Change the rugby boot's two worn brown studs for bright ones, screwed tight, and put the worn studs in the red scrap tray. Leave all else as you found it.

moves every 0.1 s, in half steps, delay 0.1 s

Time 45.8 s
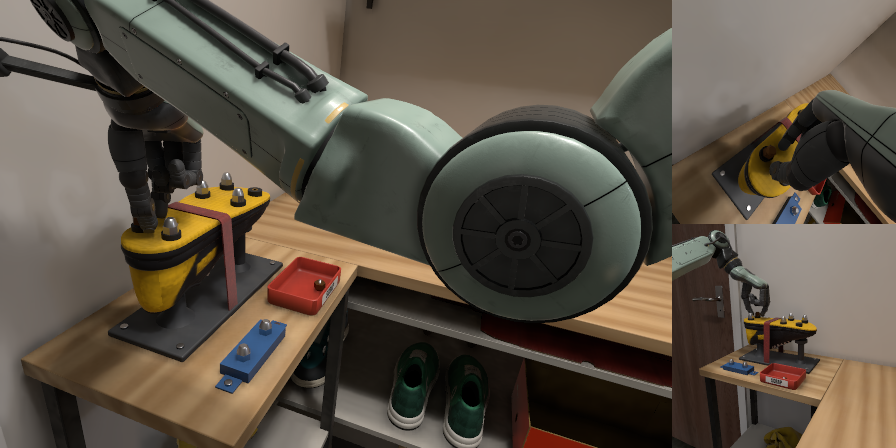C523 R452552367500600500499500600009t519537648i521576650m508553590r487548580e531518300

hold
R500500498
R494500487
R484500474
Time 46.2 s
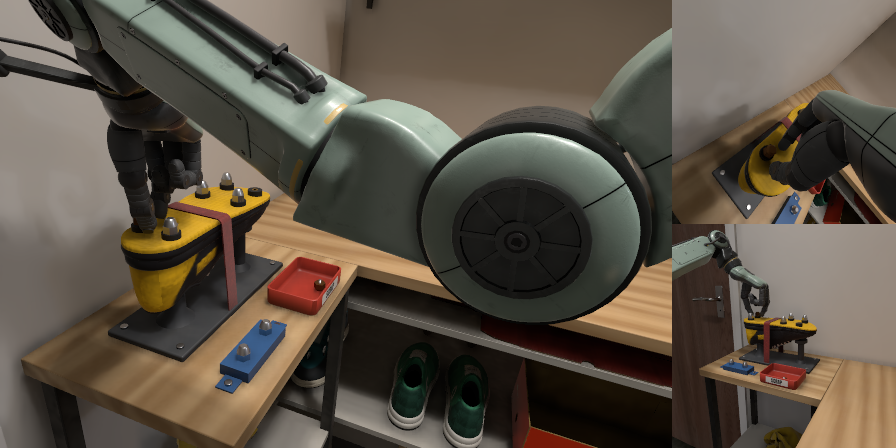C523 R452552367500600500499500600009t520536648i521576650m508553590r487548580e531518300

R475500479
R467500492
R465502509
R475502522i501492498
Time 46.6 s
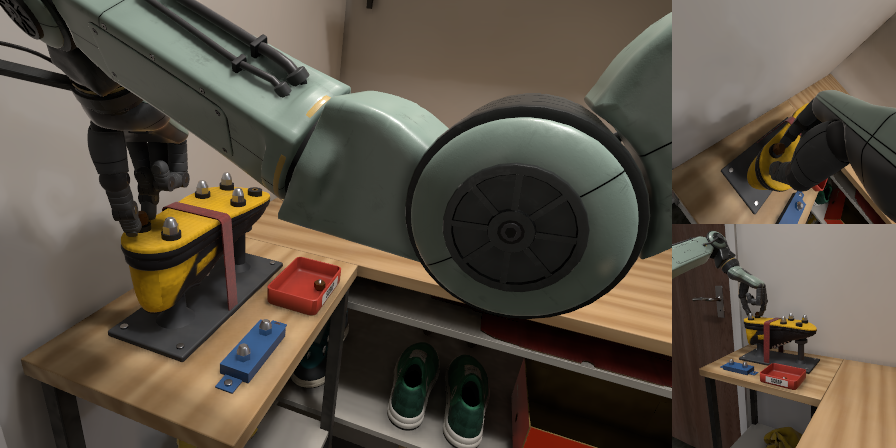C523 R448552364500600500500500600013t520536648i520583651m508553590r487548580e528516299

R494498529i501493499
R512498531i500499500
R527498521
R533500508t499501500
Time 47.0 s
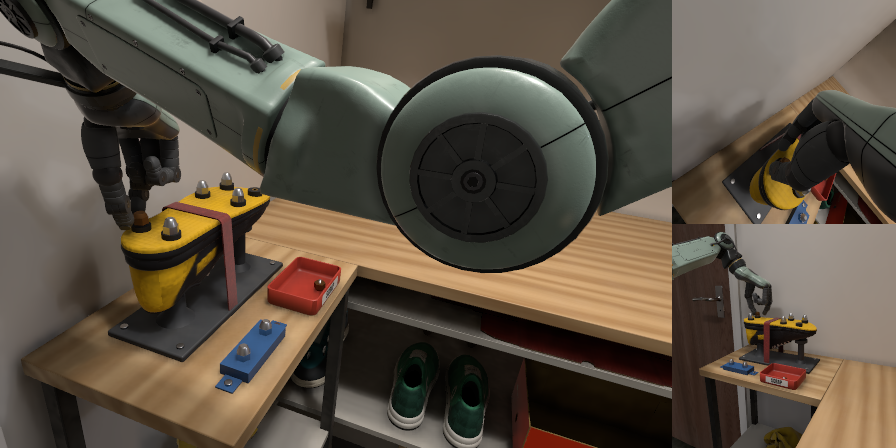C523 R445553369501600500499500600010t521534649i521575650m508553590r487548580e526512302

R531502492t496504499i500501500
R526502480t495507499
R508500473
R490500469t500501500
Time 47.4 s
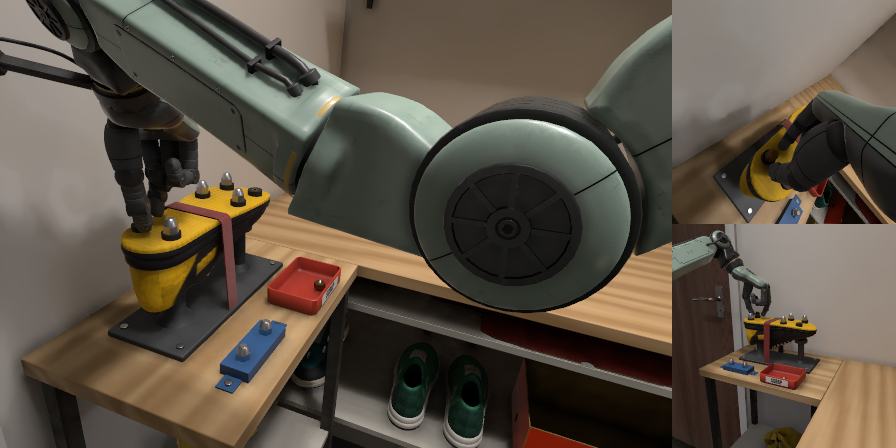C523 R452552368500600500499500600010t519535649i521576650m508553590r487548580e530518300

R475500477t501499500
R467500492i500499500
R465500509
R475502522i501492499
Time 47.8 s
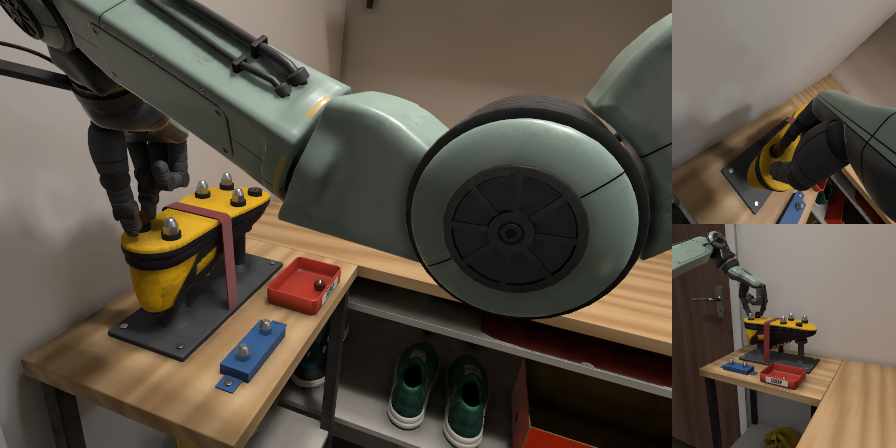C523 R448552364500600500500500600012t519536648i520583651m508553590r487548580e528516299

R492500527i500494499
R512498531i500499500
R527498522i500501500
R535500507
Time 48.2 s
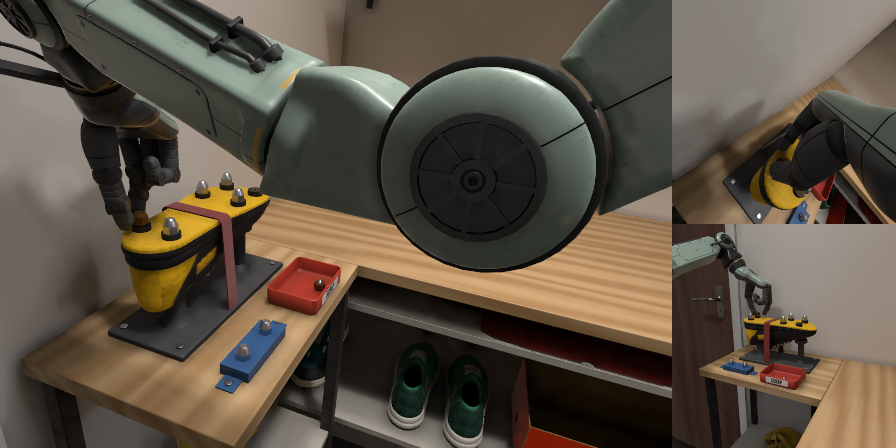C523 R445552369501600500499500600010t520534649i521575650m508553590r487548580e526512302

R533500491
R525500478t496507499
R506500473
R488502469t500501500
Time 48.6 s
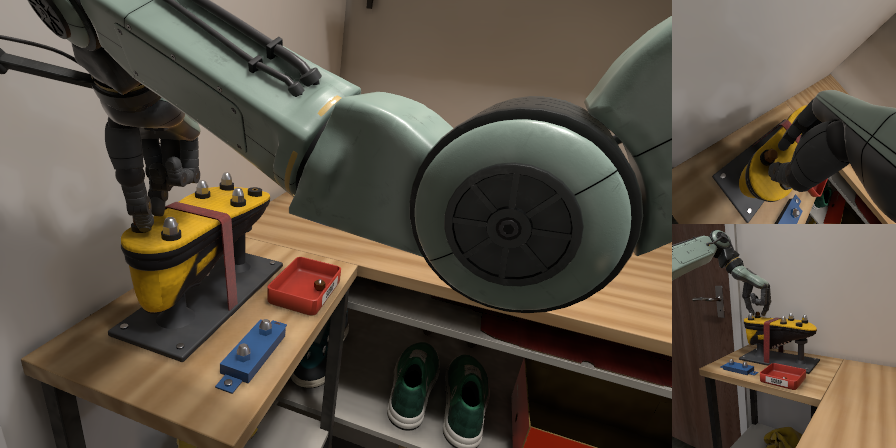C523 R452552368500600500499500600010t519535649i521576650m508553590r487548580e531518300

R475500477t501499500
R467500492
R467502509
R475502522i501492499
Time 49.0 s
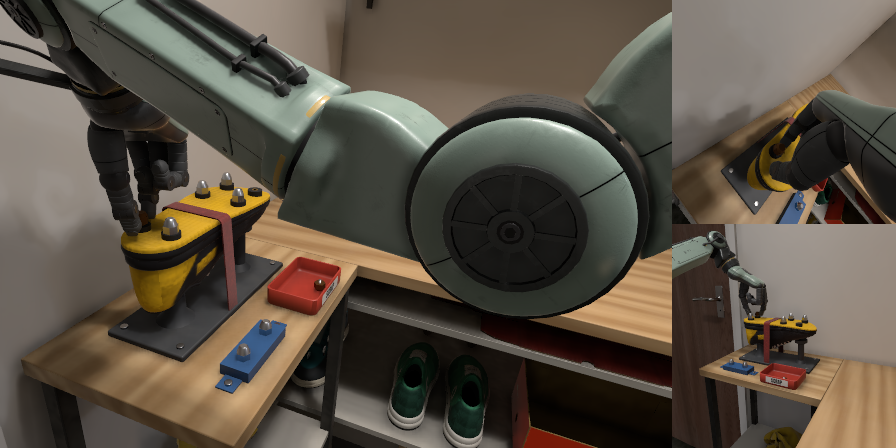C523 R449552364500600500500500600012t519536649i520583651m508553590r487548580e528516299

R492498527i501494499
R512498531i500499500
R527498522
R533500508i499502500
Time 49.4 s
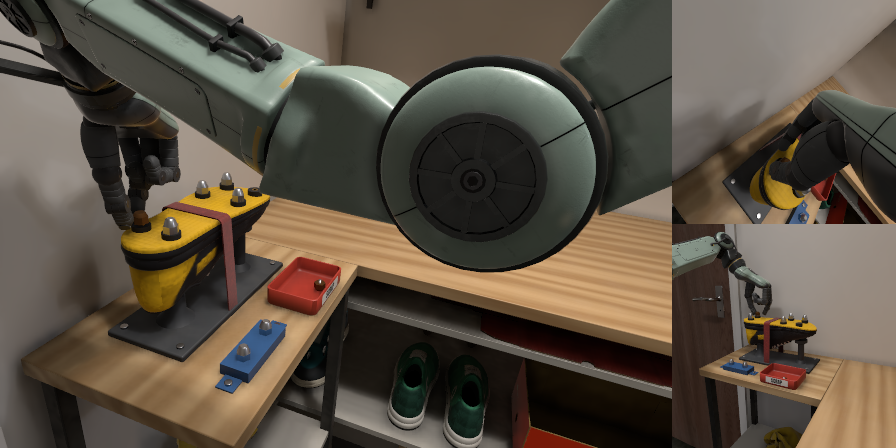C523 R445552369501600500499500600010t520534649i521575650m508553590r487548580e526512302

R533502491t496505499
R525502478
R508500473t497505499
R490500469t500501500
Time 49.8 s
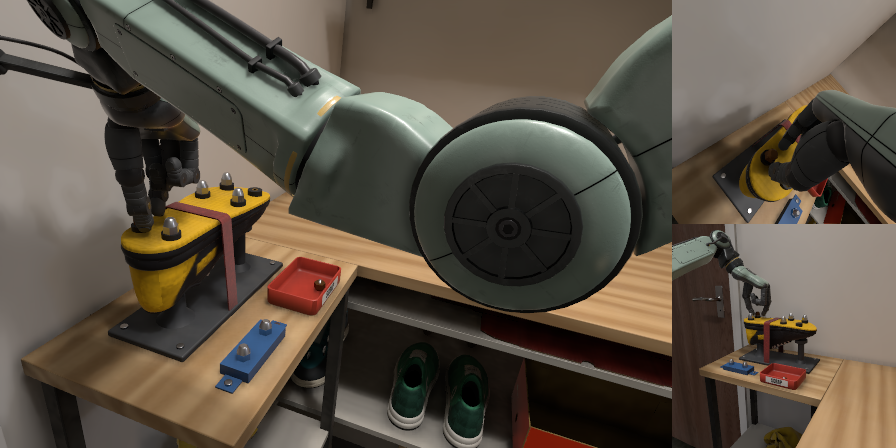C523 R451552368500600500499500600011t520534649i521577650m508553590r487548580e530518300

R473500478
R467500492t501499500i500499500
R467502509i501494499
R475502522i501492499
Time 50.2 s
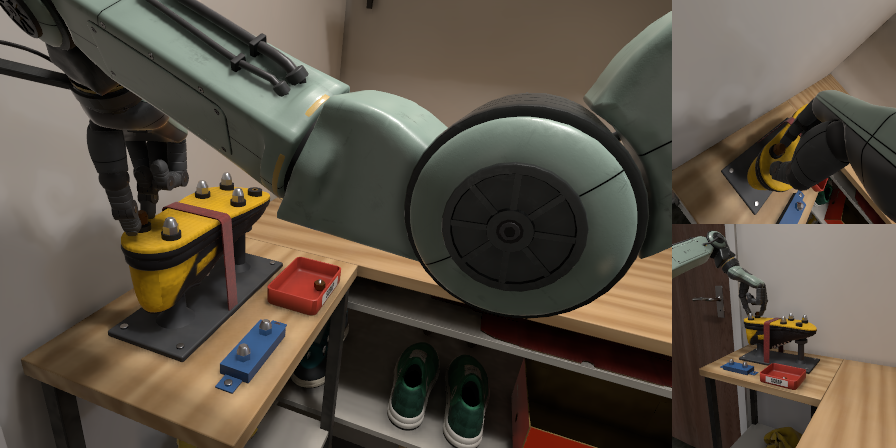C523 R448552364500600500500500600013t519536649i520583651m508553590r487548580e528516299

R492498527i501493499
R512498531i500499500
R527498522i500501500
R533500508
